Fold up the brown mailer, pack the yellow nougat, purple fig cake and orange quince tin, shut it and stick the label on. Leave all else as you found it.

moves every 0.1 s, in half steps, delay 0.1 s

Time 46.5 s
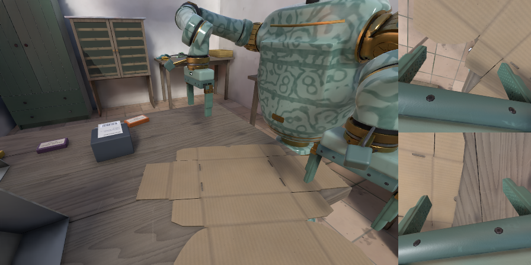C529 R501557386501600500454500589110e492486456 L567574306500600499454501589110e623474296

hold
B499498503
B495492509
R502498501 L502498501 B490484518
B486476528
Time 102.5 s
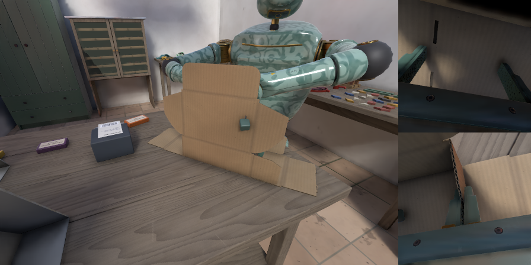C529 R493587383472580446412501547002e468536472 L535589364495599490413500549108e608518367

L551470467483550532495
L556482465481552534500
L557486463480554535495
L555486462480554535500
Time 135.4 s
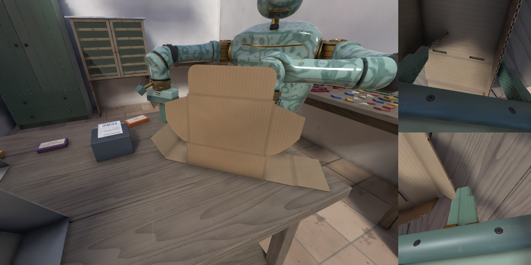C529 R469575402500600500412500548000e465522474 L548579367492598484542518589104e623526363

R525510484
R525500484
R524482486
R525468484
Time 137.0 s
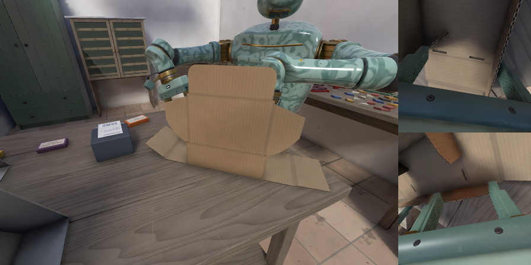C529 R489566391536591480420541544070e466526473 L548579367492598484543518589104e623526363

hold
R505510474491492518482
R511518450482484539464
R514518440477480548500
R514516440476480547500
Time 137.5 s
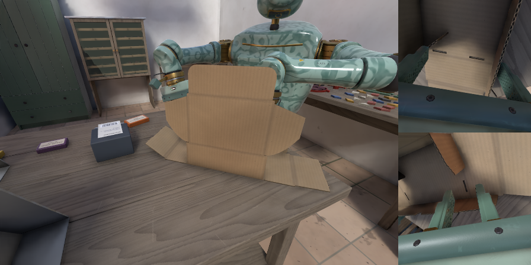C529 R491568383517595473409526533034e468527468 L548579367492598484543518589104e623526363

R513520441476480547500
R512526446477484546500
R510538462484490530500
R505552481
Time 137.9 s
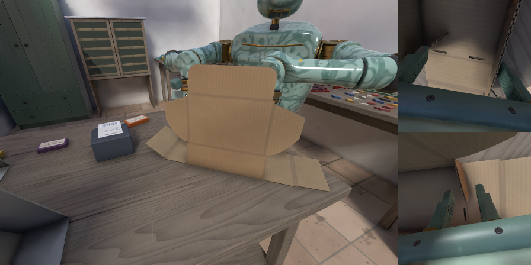C529 R493574373493591460402501520034e473530462 L548579367492598484543518589104e623526363

R499562492
R498558496500498500466
R501538498
hold
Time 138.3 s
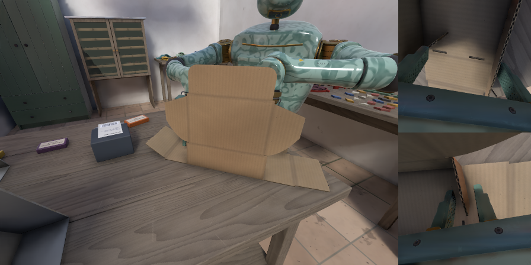C529 R493585372492591459402501519002e474536462 L548579367492598484543518589104e623526363

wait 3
R500508500
R500514500 L502518504
L502506504
L500490503
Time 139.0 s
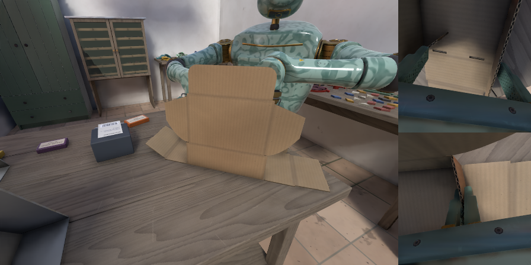C529 R493585372493591459402501519002e474536462 L548579367492598484543517589104e623526363

L502480504508504496500
L502474507
R500514500499500502500 L503482505504504498500
hold
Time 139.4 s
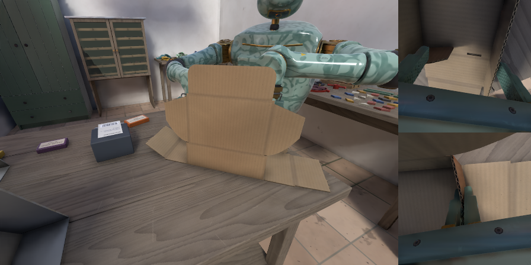C529 R493585372492591459402501520002e474536462 L549575368494599488545513588104e623523363

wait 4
L501500498
hold
hold
hold
R499514502
R498514506499502502500
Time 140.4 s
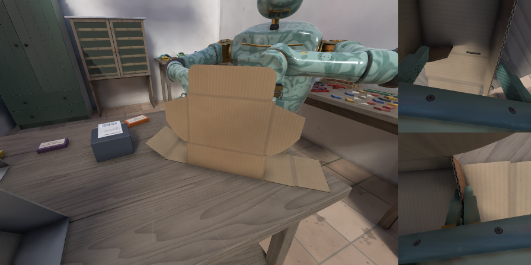C529 R493585372492591459402501520002e474536462 L549575368494599489545512588104e623523363

R496512512499506502500
R494512521499508502500
R493512525500510500500
R493512525500508500500
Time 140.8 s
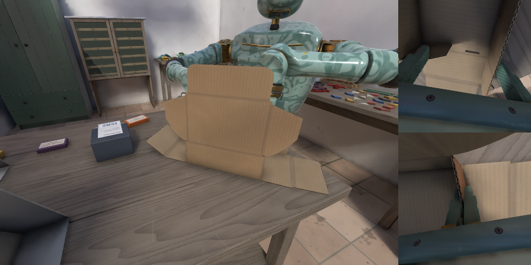C529 R492585375490591459403501526002e472536464 L549575368494599489545512588104e623523363

R494512523500508500500
R493512525502508501500
R495512526502508501500
R495512526500508500500
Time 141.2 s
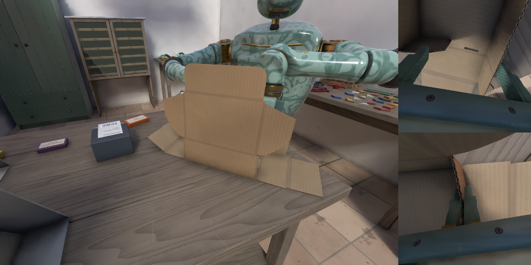C529 R491585379487591460405501532002e470535467 L549575368494599489545512588104e623523363

R496512522500508500500
R496512518502506501500
R497512513
hold
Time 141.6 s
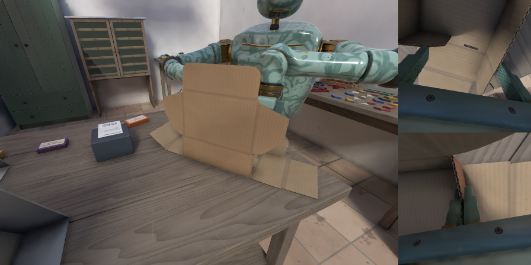C529 R491585382485591461407501537002e469535469 L549575368494599489546512588104e623523363

R498512506502500501500
hold
hold
L495504496
L492510491500502500500
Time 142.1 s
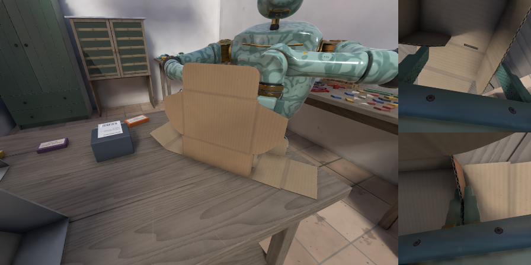C529 R491585382485591461407501537002e469535470 L549575367494599489546512588104e623523363

L493518492
L498522496
L498524499
L500518500
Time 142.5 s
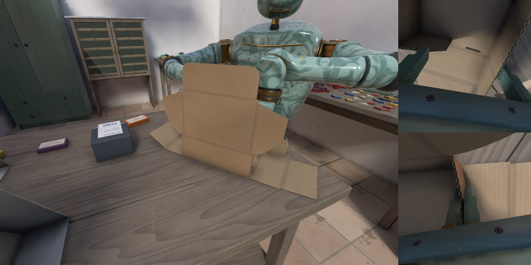C529 R491585382485591461407501537002e469535470 L548578366494599489546513588103e623525363

L500518500
L500518500501500498500
hold
hold
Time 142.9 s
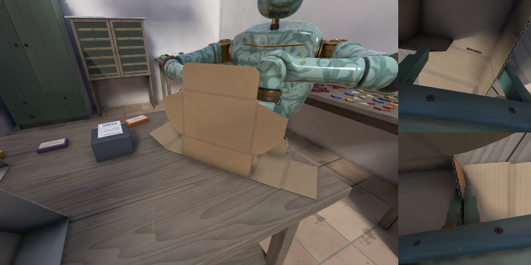C529 R491585382485591461407501537002e469535469 L548578366492599486546516587104e623526363

hold
R499504504
R499500504500500500528
R499498502
hold
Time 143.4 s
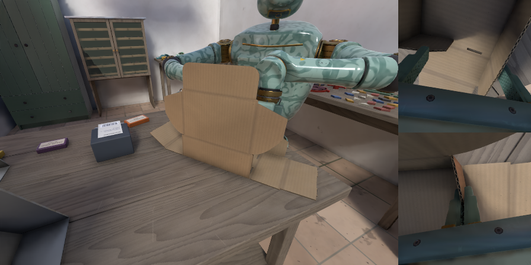C529 R491585383485591461407501537002e468535470 L548578366492599486546516587103e623526363

hold
hold
hold
R501500498502502501500
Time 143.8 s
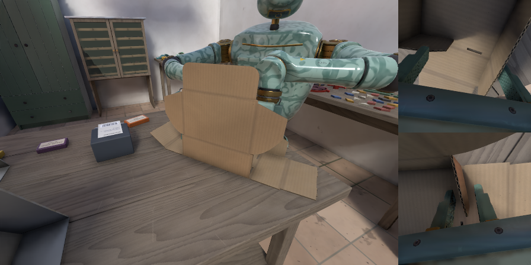C529 R491585383485591461407501537030e468535470 L548578366492599486546516587103e623526363

R510494490502516501500
R522490482503528500500
R530492481501520498500
R534498483500508500500
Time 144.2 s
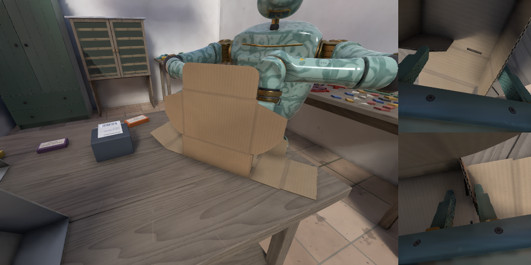C529 R495583380480591464413500549031e472533464 L548578366492599486546516587103e623526363

R533500480
R534502476
R533500470 L502516504
R529500469 L501518506
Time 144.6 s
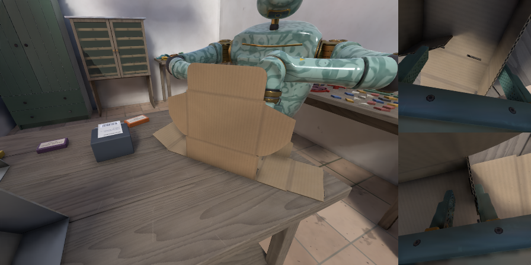C529 R500583376479591465414500550032e476533458 L548578365492599485545517588105e623526363

R523500470 L501520506
R519500472 L501520508
R514502473 L501520508
R513502474
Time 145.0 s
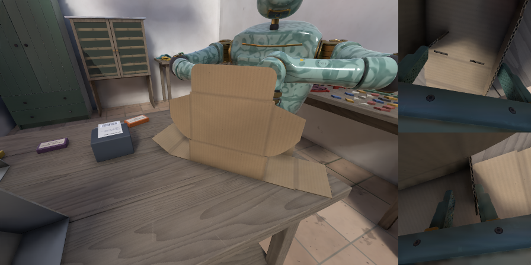C529 R502583371479591465414499551032e480533454 L548579365493598484544517588105e623526363

R509502479
R509502482
hold
hold
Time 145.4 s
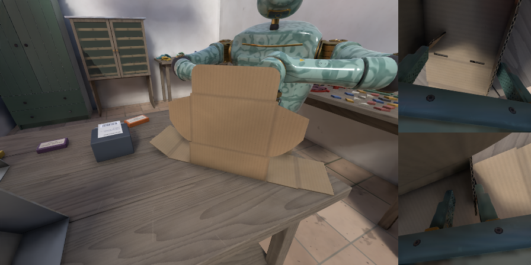C529 R503583368479591465414499550031e482533452 L548579366492599485545517588104e623526363

R502500497
hold
hold
R493500505501508498485
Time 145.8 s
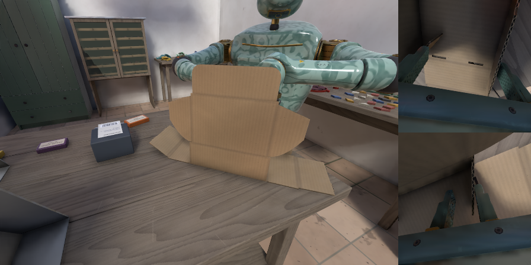C529 R503583368479591465413500550031e483533452 L548580366493599486546516588104e623526363

R486500512503514500469
R487502513503510500500
R486502512502504501500
hold
